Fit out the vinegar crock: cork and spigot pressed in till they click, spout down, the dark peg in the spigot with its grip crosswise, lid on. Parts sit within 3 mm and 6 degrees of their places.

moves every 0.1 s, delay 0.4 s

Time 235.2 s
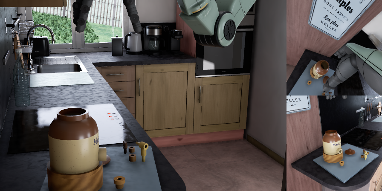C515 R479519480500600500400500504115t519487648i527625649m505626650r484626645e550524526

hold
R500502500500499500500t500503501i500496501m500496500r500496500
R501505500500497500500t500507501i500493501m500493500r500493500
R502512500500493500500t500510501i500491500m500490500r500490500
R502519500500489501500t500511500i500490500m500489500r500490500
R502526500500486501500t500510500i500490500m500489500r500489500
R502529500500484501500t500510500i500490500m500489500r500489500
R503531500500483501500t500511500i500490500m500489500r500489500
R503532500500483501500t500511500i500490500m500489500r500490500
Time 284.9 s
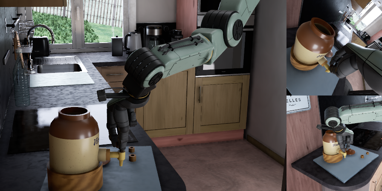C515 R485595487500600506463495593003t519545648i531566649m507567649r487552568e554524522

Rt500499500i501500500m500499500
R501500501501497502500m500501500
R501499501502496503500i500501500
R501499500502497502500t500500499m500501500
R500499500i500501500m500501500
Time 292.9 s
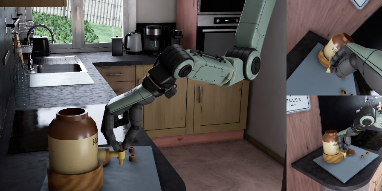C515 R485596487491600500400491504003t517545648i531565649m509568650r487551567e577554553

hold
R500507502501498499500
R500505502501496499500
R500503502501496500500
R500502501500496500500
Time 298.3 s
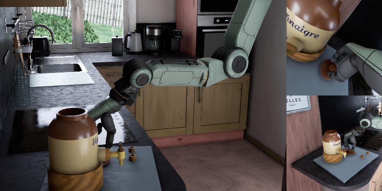C515 R464614521500600500400500503037t519528648i531583650m508584650r487549579e570555565

Rt500496501r500500501
Ri501503500r500500502
Rt500502500i500497500m500497500
Rt500506500i500494500m500494500
hold
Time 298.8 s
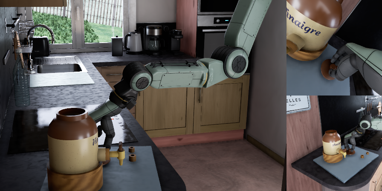C515 R464616521500600500400500503025t520535648i530580650m508579649r487548578e570554565

Rt500505500i500494500m500495500
Rt500504500i500494500m500494500
Rt499500500i500494500
Rt500499500i500494500m500494500
Rt500509497i499496498m499497498r500500499
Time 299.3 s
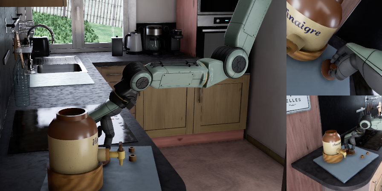C515 R464616521500600500400500503025t520534649i531578650m508578650r487548580e570554565

Rt502523493i498492497m499492496r500500497
Rt504534487i498488494m499488493r500500496
R500499500t504533487i498485494m499486493
R500496500i498484494r500500497
R500491500t503531488i497484494r500500497
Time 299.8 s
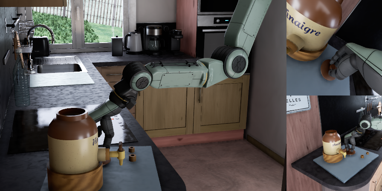C515 R464616521500600500400500503018t519534649i531571651m508571651r487548580e570554565

R500482500501499500500r500500497
R500473500m500486493r500501497
R499463500500499499500r500501497
R498456500500499499500
R498452500501498499500r500501497
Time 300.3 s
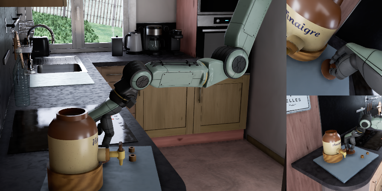C515 R464615521500600500400500503013t520540648i532572650m507571649r487549575e570555565

R498451498500498499500
R496450496
R495451493499499499500r500501498
R494453489499498499500
R493455484499498499500
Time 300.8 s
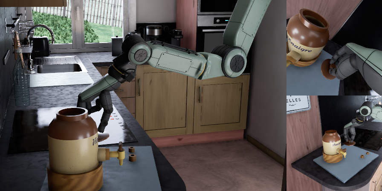C515 R463594521501600501400501500013t520540648i531572650m508571649r487550570e568554564

R492459477499499500500
R490466471499499500500
R489476465499498500500
R489485460500498500500
R490496458
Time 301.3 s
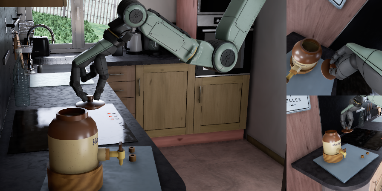C515 R461571517502600499400501498013t520540648i531572650m508571649r487551567e558548559

R491504460501499501500
R494509469501498502500
R497510480
R498508491
R499505497
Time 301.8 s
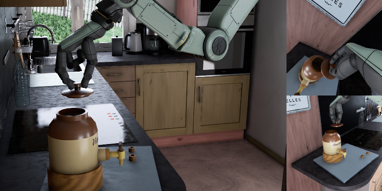C515 R455557495502600499400502495013t520540648i531572650m508571649r487551567e548536546

hold
hold
hold
Ri496483493
hold
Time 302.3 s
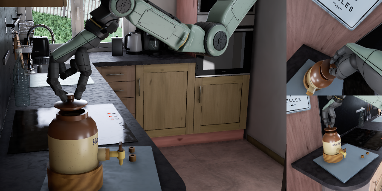C515 R453562485501600500400501493013t520540648i531572650m508571649r487551567e548533541

hold
R501500501
R501501501500500501500
R502503501
R502505501500500501500
